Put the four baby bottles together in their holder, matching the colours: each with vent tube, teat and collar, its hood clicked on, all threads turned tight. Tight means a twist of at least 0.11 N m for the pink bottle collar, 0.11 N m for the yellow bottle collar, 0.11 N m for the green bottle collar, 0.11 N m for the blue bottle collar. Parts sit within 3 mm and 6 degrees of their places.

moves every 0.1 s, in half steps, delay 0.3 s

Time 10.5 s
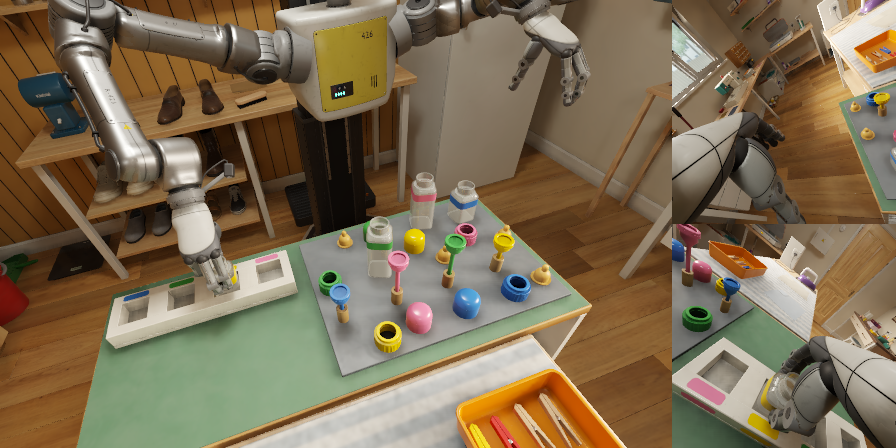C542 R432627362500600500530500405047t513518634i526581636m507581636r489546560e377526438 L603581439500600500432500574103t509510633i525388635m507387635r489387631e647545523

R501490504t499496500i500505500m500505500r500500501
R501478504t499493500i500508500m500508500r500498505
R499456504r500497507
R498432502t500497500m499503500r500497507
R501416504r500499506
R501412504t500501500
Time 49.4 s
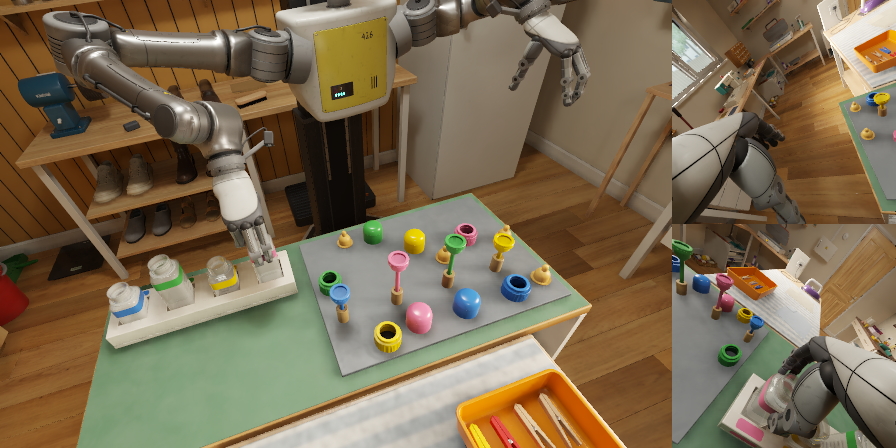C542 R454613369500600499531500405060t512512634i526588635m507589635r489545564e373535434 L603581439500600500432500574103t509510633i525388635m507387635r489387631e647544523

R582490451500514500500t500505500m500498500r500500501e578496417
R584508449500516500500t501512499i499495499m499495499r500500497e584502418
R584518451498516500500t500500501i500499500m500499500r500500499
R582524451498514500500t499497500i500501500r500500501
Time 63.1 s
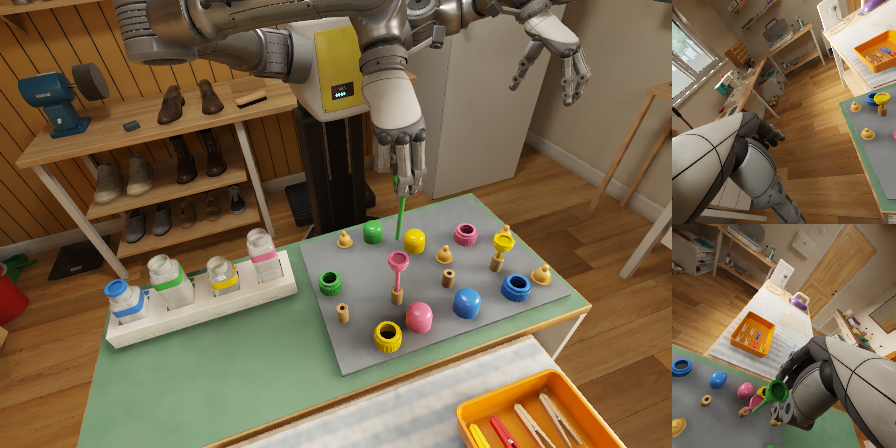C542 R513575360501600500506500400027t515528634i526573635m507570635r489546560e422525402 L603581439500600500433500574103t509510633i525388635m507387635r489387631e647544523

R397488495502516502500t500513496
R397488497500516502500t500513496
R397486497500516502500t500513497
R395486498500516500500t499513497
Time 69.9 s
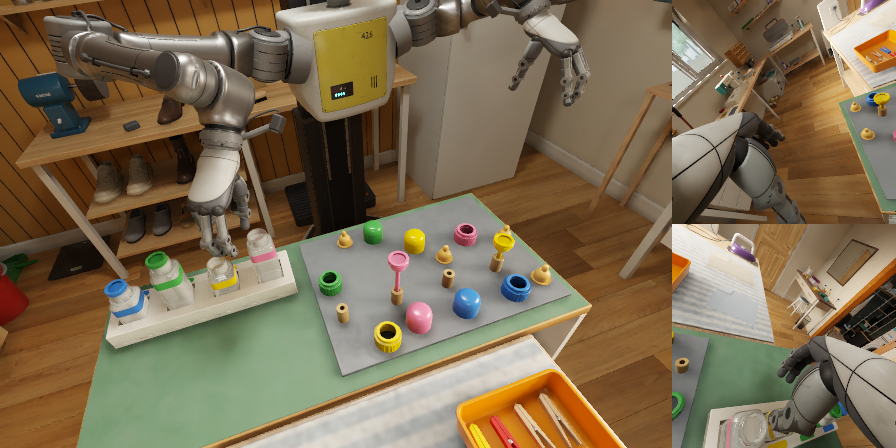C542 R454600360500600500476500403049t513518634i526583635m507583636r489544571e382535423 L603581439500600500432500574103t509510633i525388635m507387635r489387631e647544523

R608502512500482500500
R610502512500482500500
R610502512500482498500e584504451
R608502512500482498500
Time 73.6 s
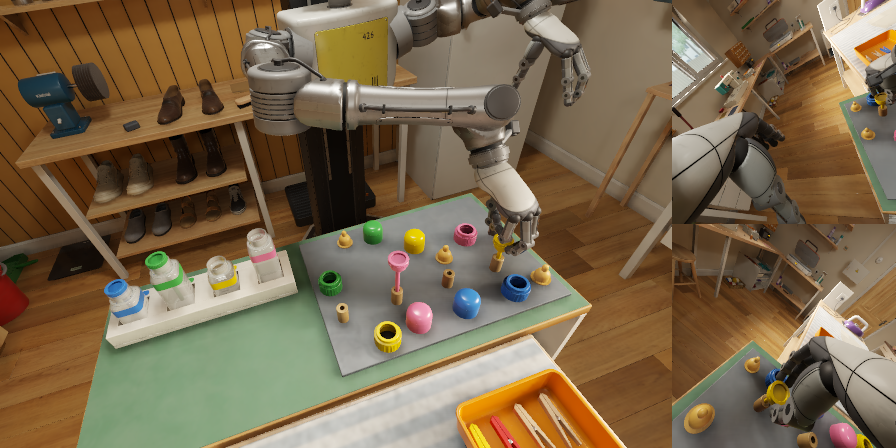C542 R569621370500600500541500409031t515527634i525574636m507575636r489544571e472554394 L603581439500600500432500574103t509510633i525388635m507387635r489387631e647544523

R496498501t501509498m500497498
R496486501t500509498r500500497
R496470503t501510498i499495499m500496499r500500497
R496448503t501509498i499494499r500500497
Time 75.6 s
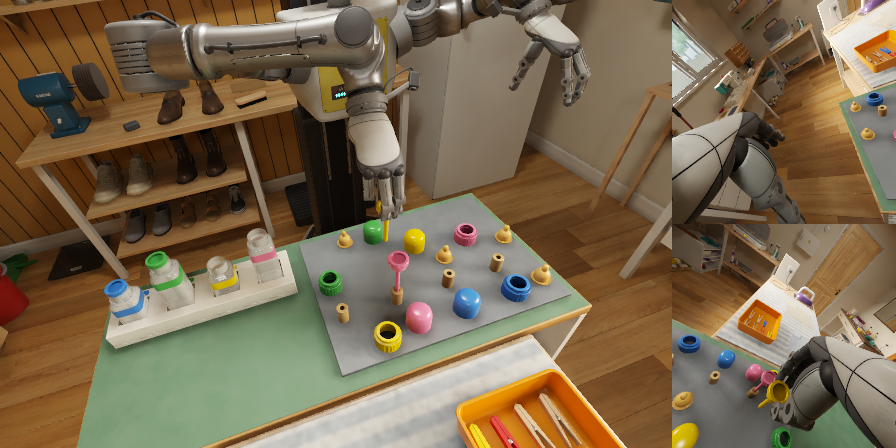C542 R510593367501600499510499401028t515528634i526573636m507572635r489547560e422536398 L603581439500600500433500574103t509510633i525388635m507387635r489387631e647544523

R395476496500516502500t501513497
R397476497500516502500t501514497e430488550
R397476497500518500500t501514497e432488553
R395476498500516500500t501514497
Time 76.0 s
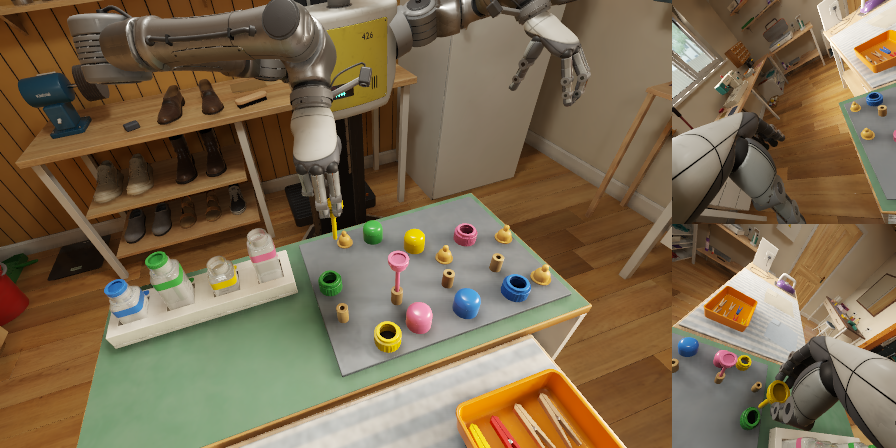C542 R487588366500600499497499400028t515528634i526573636m507572635r489547560e404534407 L603581439500600500433500574103t509510633i525388635m507387635r489387631e647544523

R395480496502516502500t501514497
R395484496502516502500t501514497
R395490496500518502500t501514497
R397502497500518500500t501514497
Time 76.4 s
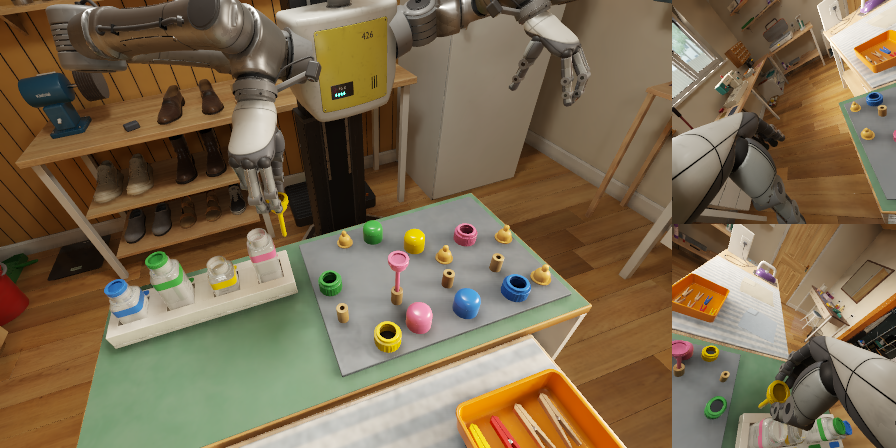C542 R465584365501600499485500401028t515528634i526573636m507572635r489547560e387531419 L603581439500600500433500574103t509510633i525388635m507387635r489387631e647544523

R401516499500516500500t501514497
R419538499500514502500t501514497
R443552499500512502500t501514497
R472548500t501514497
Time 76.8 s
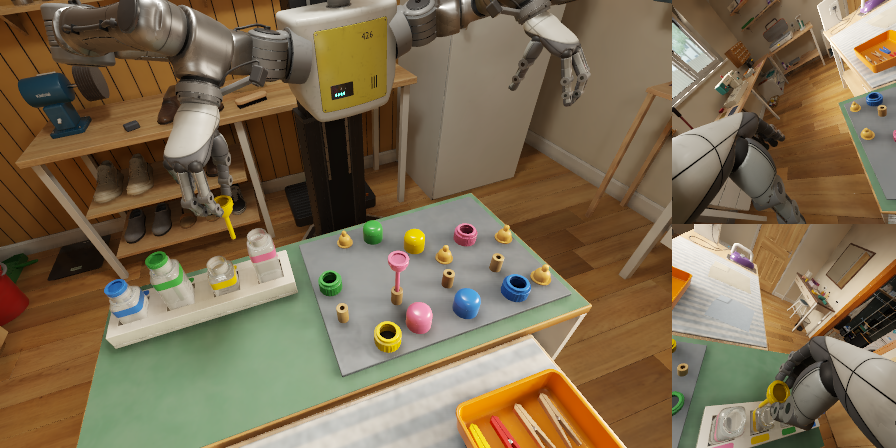C542 R442583364501600500473500404028t515528634i526573636m507572635r489547560e375532433 L603581439500600500433500574103t509510633i525388635m507387635r489387631e647544523

R490534501498502500500t501514497
R498518502t501514497
Rt502514496i498492498
hold
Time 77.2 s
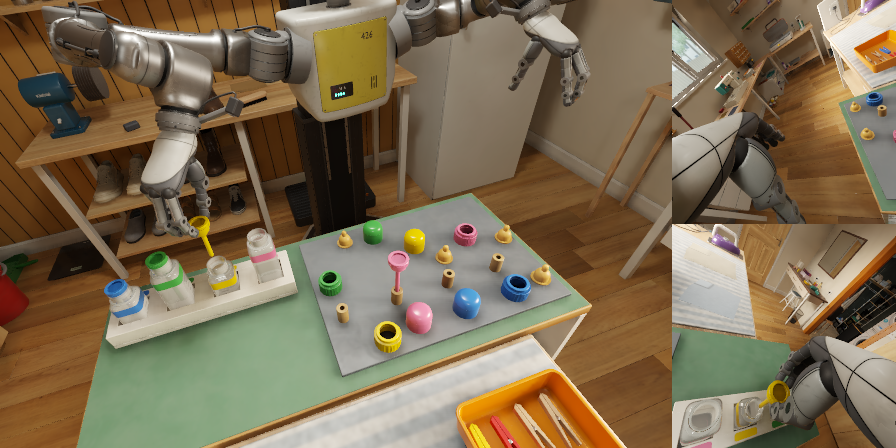C542 R431594363500600500466500406028t515528634i526573636m507572635r489547560e370533440 L603581439500600500432500574103t509510633i525388635m507387635r489387631e647544523

hold
hold
hold
R503496504
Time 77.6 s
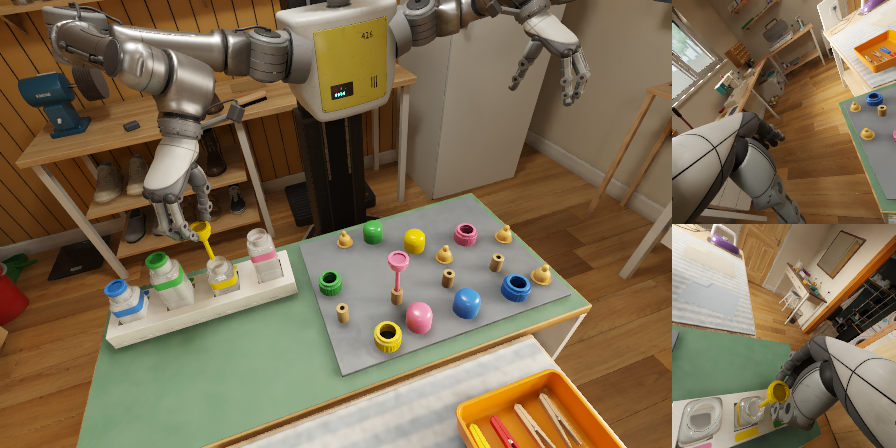C542 R431595363500600500466500406028t515528634i525573636m507572635r489547560e370534440 L603581439500600500433500574103t509510633i525388635m507387635r489387631e647544523

R505496505
hold
hold
hold
R498514500498500498500
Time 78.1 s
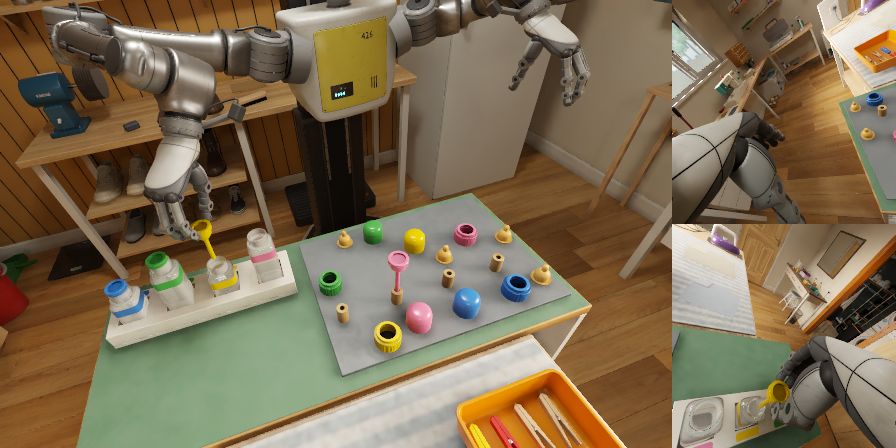C542 R432595363500600500466500406028t515528634i525573636m507572635r489547560e370533439 L603581439500600500432500574103t509510633i525388635m507387635r489387631e647544523

R498534498496500497500t501514497m500495499
R498554500t501514497
R498566502t501514497
R500564502t501514497
R500554502t501514496
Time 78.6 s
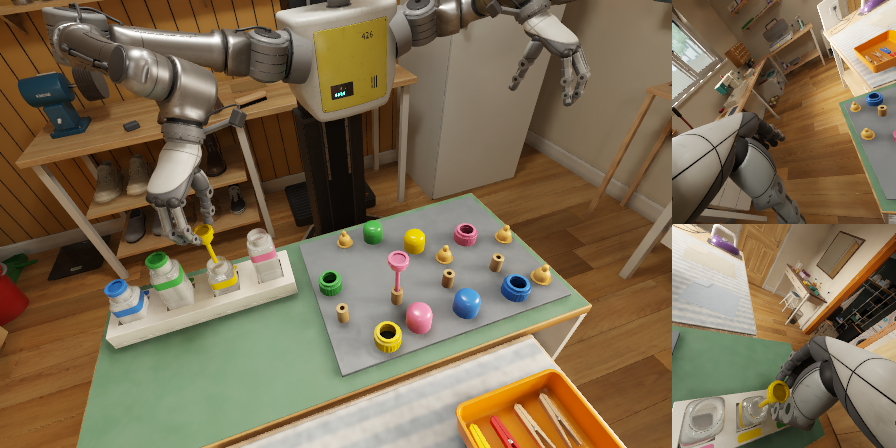C542 R432600363502600498466499406028t515528634i525573636m507572635r489547560e370534439 L603581439500600500433500574103t509510633i525388635m507387635r489387631e647544523

R501538504t501514496
R501526504t501514496
R500512502t501513497
Rt501513497
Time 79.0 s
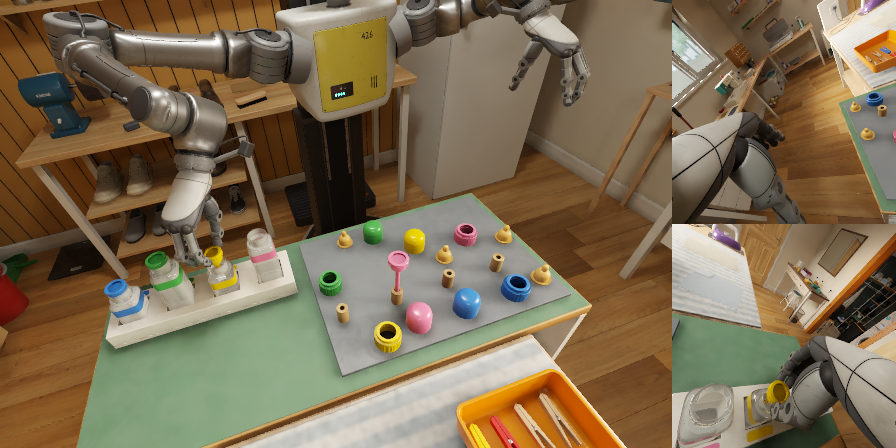C542 R432613362502600498466499406028t515528634i525573636m507572636r489547560e371537436 L603581439500600500432500574103t509510633i525388635m507387635r489387631e647544523

Rt501513497
Rt501513497
Rt501510498i499494498m500496499
Rt500503500i500498500m500499500
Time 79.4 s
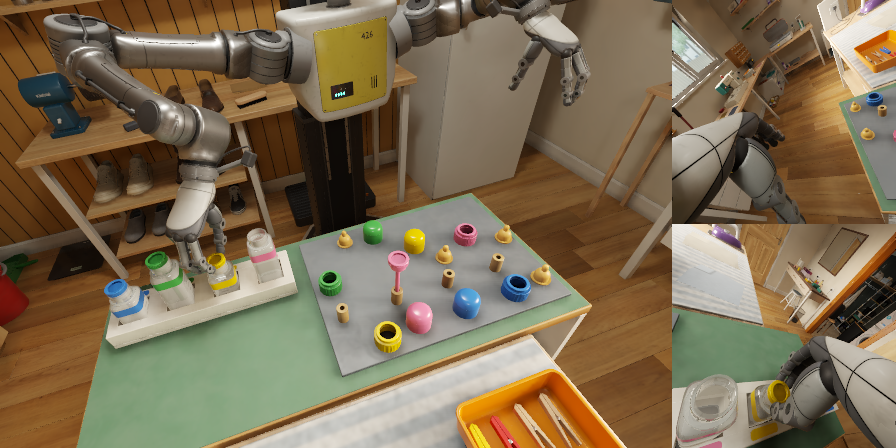C542 R432616362502600498466499406029t515527634i525573636m507572636r489547560e371537436 L603581439500600500432500574103t509510633i525388635m507387635r489387631e647544523

R500498502t500499500i500501500m500501500
hold
Ri500501500m500501500
Rt500499500i500501500m500501500
R501494504t500497500i500503500m500503500
R503482504t499493500i500507500m500509500r500499503
R506466501t499492500i500508500m500509500r500499505
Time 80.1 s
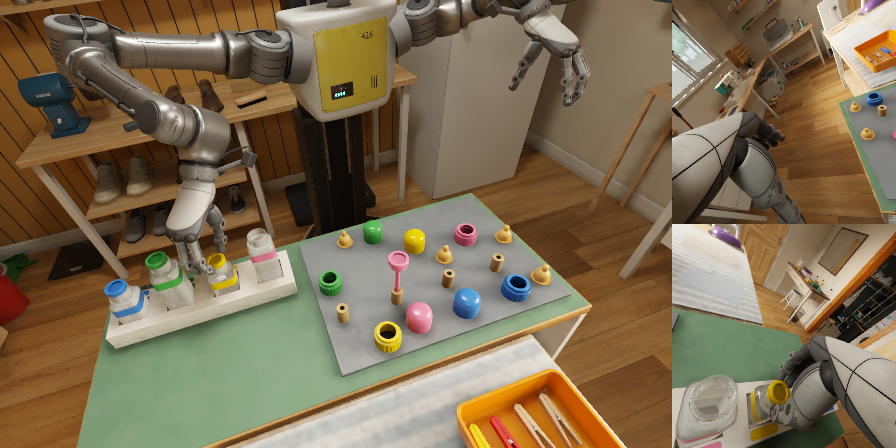C542 R432616362502600498466499406032t515526634i525575636m507574636r489547560e371537436 L603581439500600500432500574103t509510633i525388635m507387635r489387631e647544523

R522446499500496500500t499495500r500499506
R546432498500490500500r500499506
R574436494500486500500r500499505e531488462
R594452492500484500500r500498504e549492441
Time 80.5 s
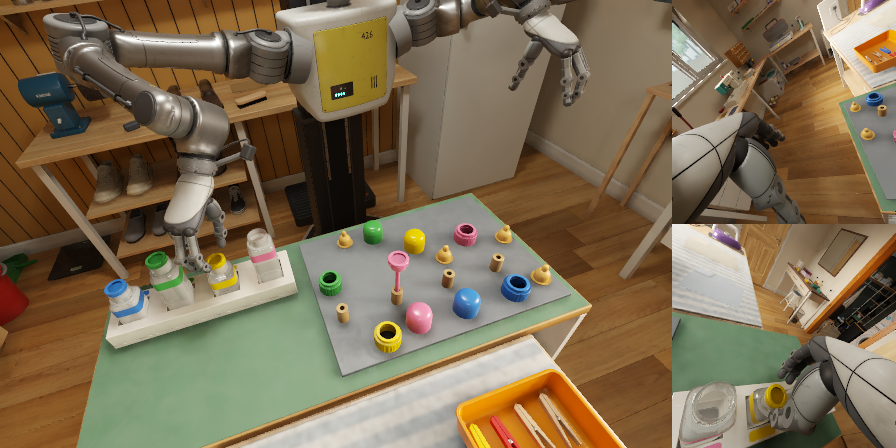C542 R432611362502600498466499406047t513519634i525582636m507582636r489546564e371536436 L603581439500600500432500574103t509510633i525388635m507387635r489387631e647544523

R606468490500484502500
R608484490500486502500
R610490490500486500500
R610494492500484500500
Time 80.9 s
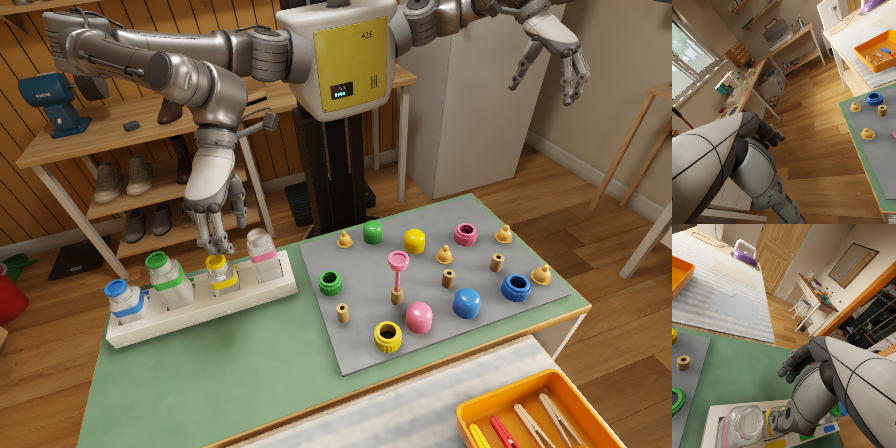C542 R452599360501600498478499402050t513518634i525584636m507584636r489543571e380535426 L603581439500600500432500574103t509510633i525388635m507387635r489387631e647544523

R610500492500484500500
R610502492500484500500
R610500490500484500500e588504446
R610500490500484500500
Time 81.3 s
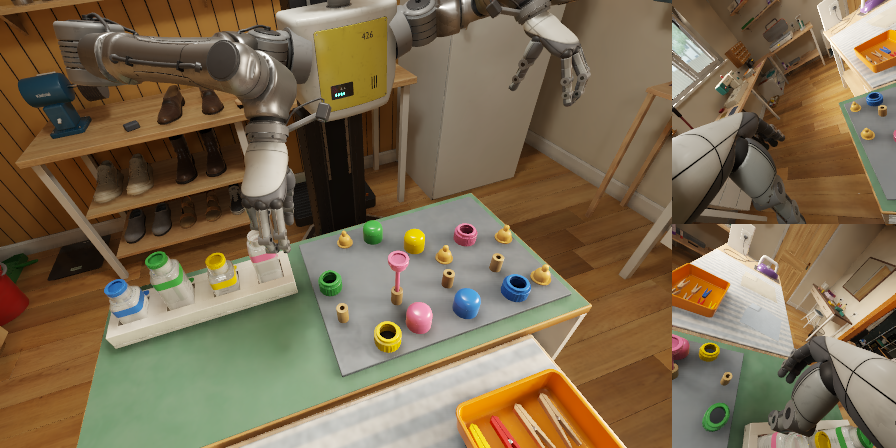C542 R476598358501600499489499401050t513518634i525584636m507584636r489543571e396536411 L603581439500600500433500574103t509510633i525388635m507387635r489387631e647544523

R608502492500484500500
R606506492500486500500
R596516491498486500500
R582528493498488498500
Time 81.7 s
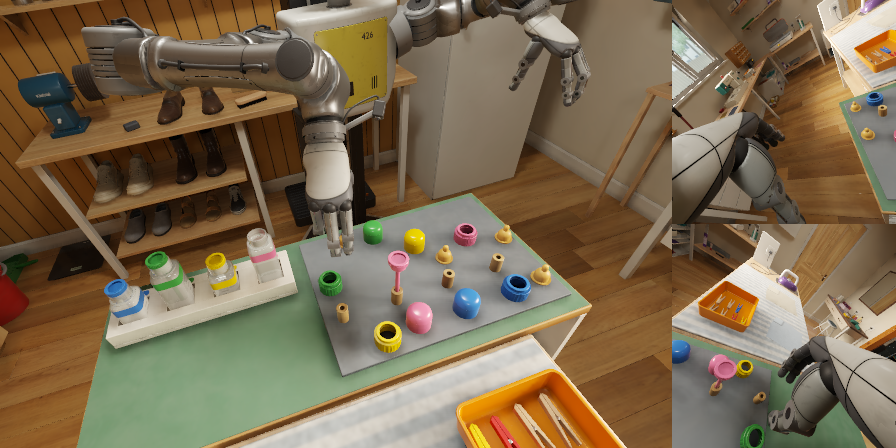C542 R500598355500600500501500400050t513518634i525584636m507584636r489543571e415537400 L603581439500600500432500574103t509510633i525388635m507387635r489387631e647544523

R548532496
R518530498
R500518502
hold
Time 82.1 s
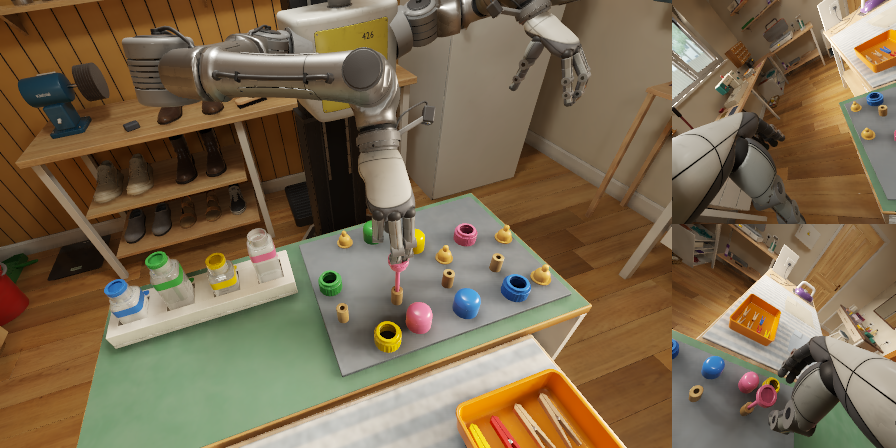C542 R518604353499600500509500400050t513518634i525584636m507584636r489543571e430541395 L603581439500600500432500574103t509510633i525388635m507387635r489387631e647544523

hold
hold
hold
hold
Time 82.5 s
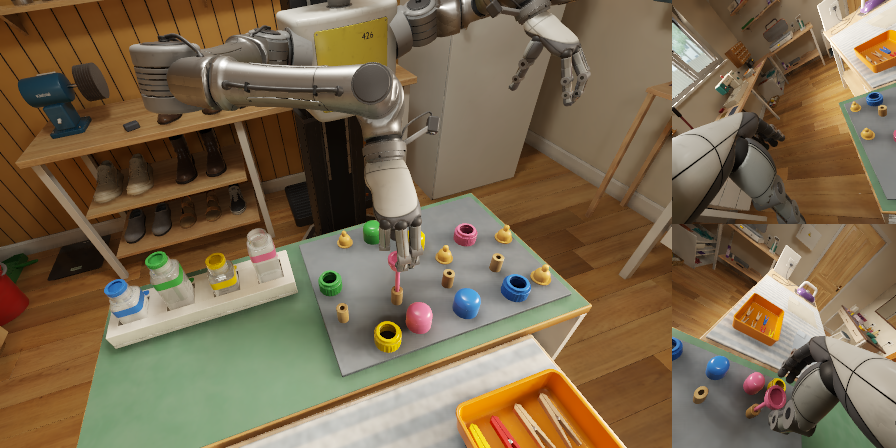C542 R518606354500600500509500400050t513518634i525584636m507584636r489543571e430542395 L603581439500600500432500574103t509510633i525388635m507387635r489387631e647544523

hold
R496500501
hold
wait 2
R496506503t501503500i500496499m500495499
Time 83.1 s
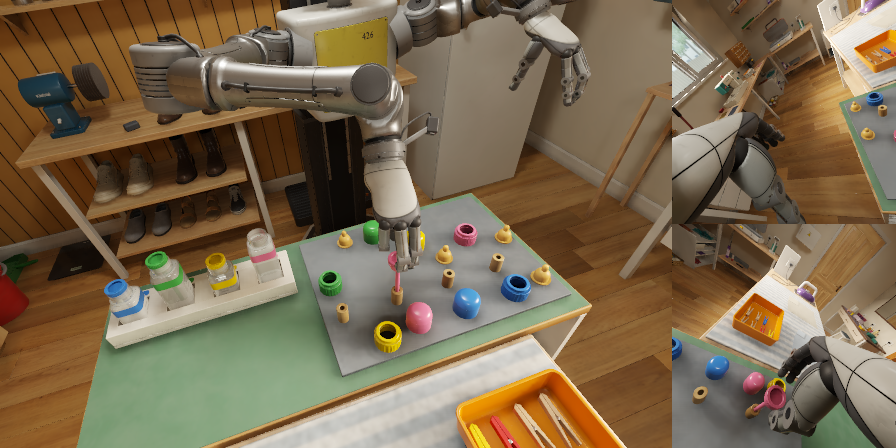C542 R518606353500600500509500400050t513518634i525584636m507584636r489543571e430543395 L603581439500600500432500574103t509510633i525388635m507387635r489387631e647544523

R494516501t501507500i500492499m500492499
R496522501t502510500i500490500m500490500
R498522502t502510500i500491500m500495500
R498512502t500503500i500496500m500495500
R498504502i500499500m500498500
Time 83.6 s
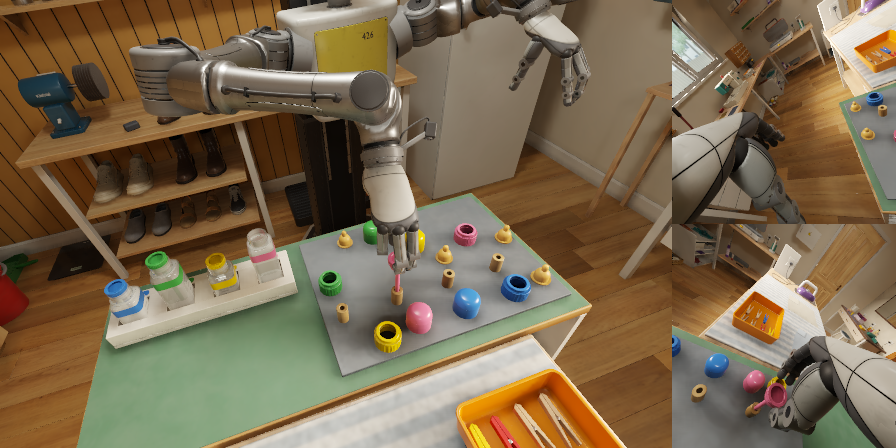C542 R517610353500600500509500400036t514524634i525576635m507576635r489543571e429544394 L603581439500600500433500574103t509510633i525388635m507387635r489387631e647544523

Rt500505499i500498500m500496499r500500499
Rt501512497i499495499m499495498r500500497
R498498500t501514497m499494498
R498486500t501514497i499492498m500493498r500500497
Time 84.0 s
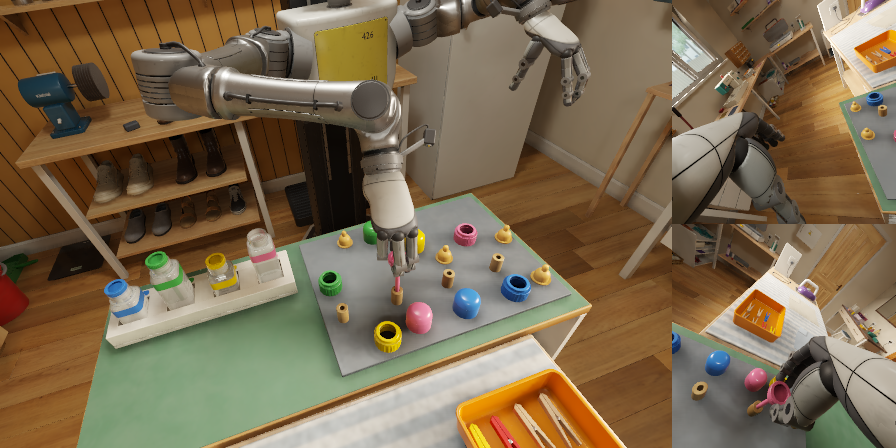C542 R517611353500600500509500400031t514526634i526573635m507573635r489543571e429545394 L603581439500600500432500574103t509510633i525388635m507387635r489387631e647544523

R498472502t501513497r500500497
R498450502t501513497r500500497
R495434505t501513497m500493498r500500497
R475430509500502500500t501513497r500501497
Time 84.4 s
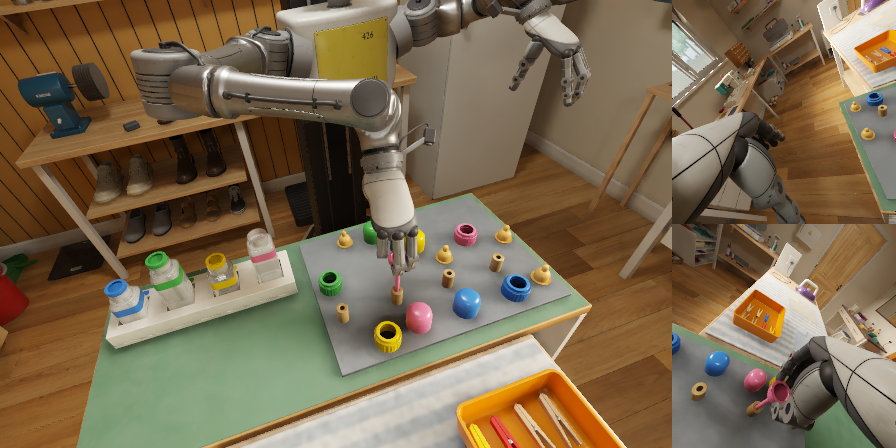C542 R517609353500600500509500400028t515528634i526572635m507572635r489543567e429544394 L603581439500600500432500574103t509510633i525388635m507387635r489387631e647544523

R451434514500506502500t501513497r500501497
R428440520500508500500t501513497
R414448523502510500500t501513497r500501498
R408454524502512500500t501513497
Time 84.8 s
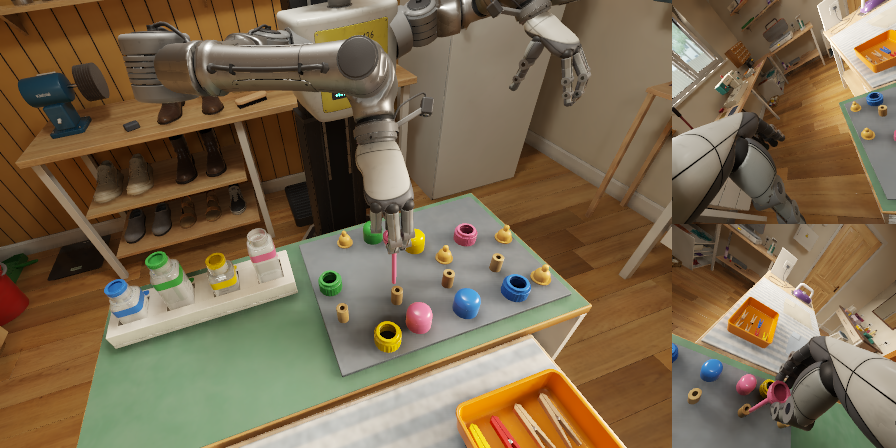C542 R512595355500600500507500400028t515528634i526572635m507572635r489544563e424537397 L603581439500600500433500574103t509510633i525388635m507387635r489387631e647544523

R406458524500512500500t501513497r500502499
R407458526500512502500t501513497
R407458526502512502500t500513497e432480547
R407458526502512502500t500513497e434482551
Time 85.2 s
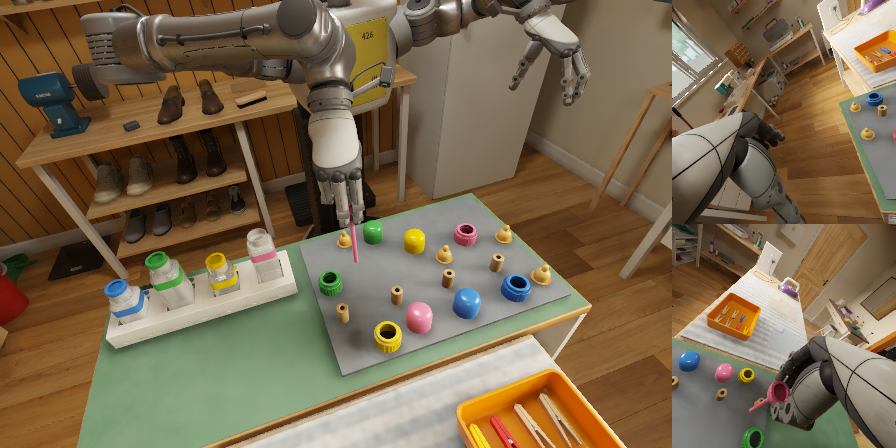C542 R493585359501600499499499400028t515528634i526572635m507572635r489546561e407532405 L603581439500600500432500574103t509510633i525388635m507387635r489387631e647544523

R407460526502510502500t500513497e434488553
R406462524500510500500t500513497
R406466524500512500500t500513497
R416478523502510502500t500513497
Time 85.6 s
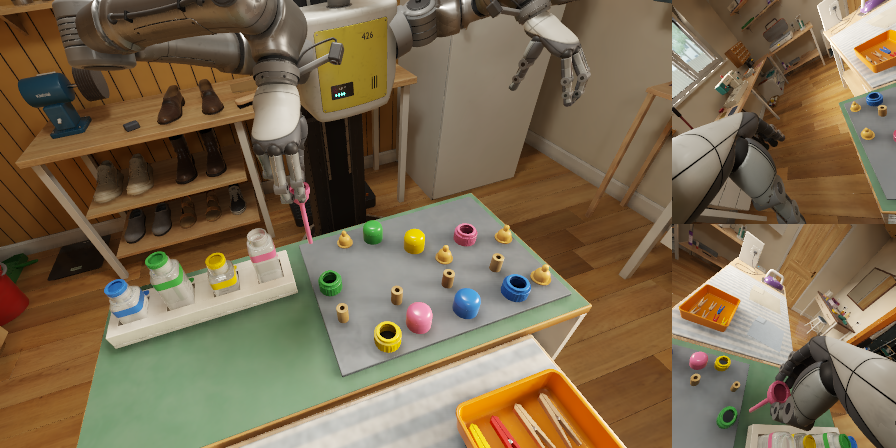C542 R473576365500600500491500400028t515528634i526572635m507572635r489546561e392529417 L603581439500600500433500574103t509510633i525388635m507387635r489387631e647544523

R432492519502508502500t500513497
R459510513t500513497
R483518506t500513497
R496512503t500513497
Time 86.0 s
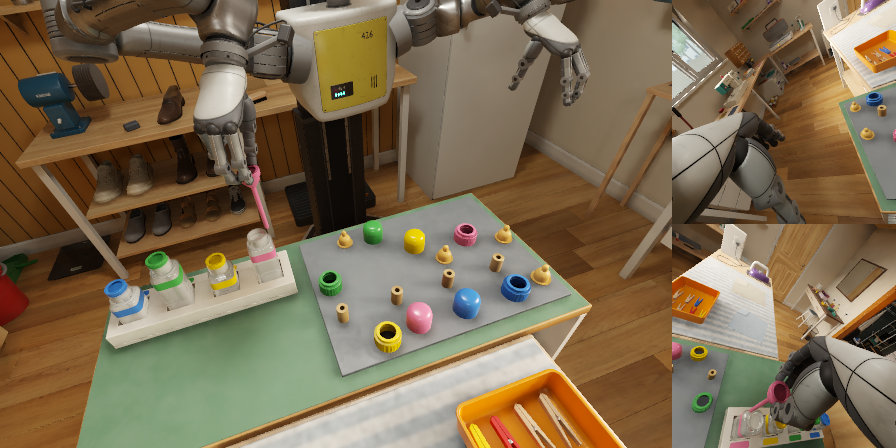C542 R455572369500600500483500401028t515528634i526572635m507572635r489546561e379529429 L603581439500600500432500574103t509510633i525388635m507387635r489387631e647544523

Rt500513497
Rt500513497
R501498504t500513497
Rt500513497
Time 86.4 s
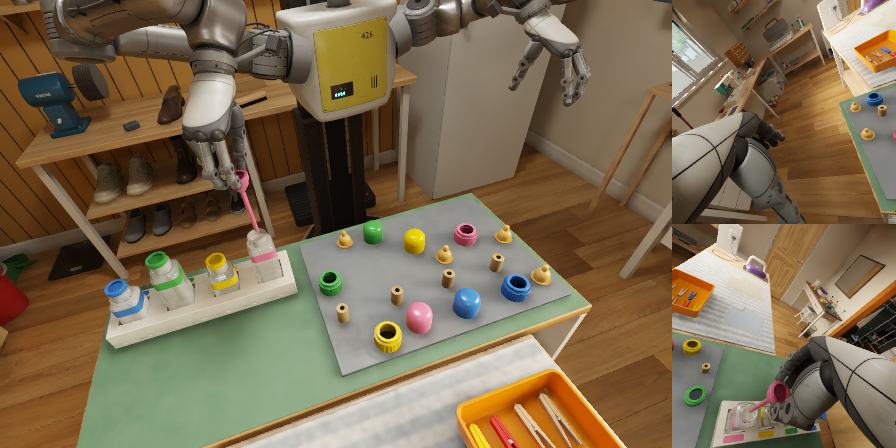C542 R453575369500600501483500401028t515528634i526572635m507572635r489546561e377530431 L603581439500600500432500574103t509510633i525388635m507387635r489387631e647544523

Rt500513497
Rt500513497
R502498502t500513497
Rt500513497
Rt500513497
R501498504t500513497
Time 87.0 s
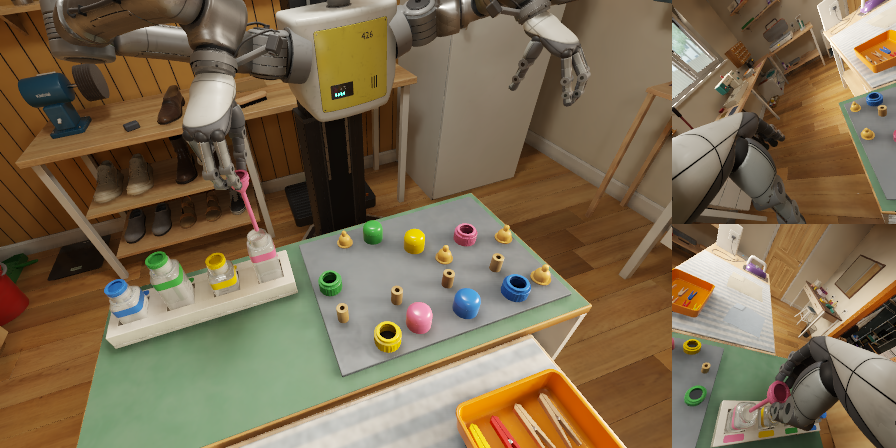C542 R453575370500600501483500401028t515528634i526572635m507572635r489546561e378530431 L603581439500600500433500574103t509510633i525388635m507387635r489387631e647544523

Rt500513497
R498510502t500513497
R496534503498500500500t500513497
R496554503t500513497
R498566502t500513497
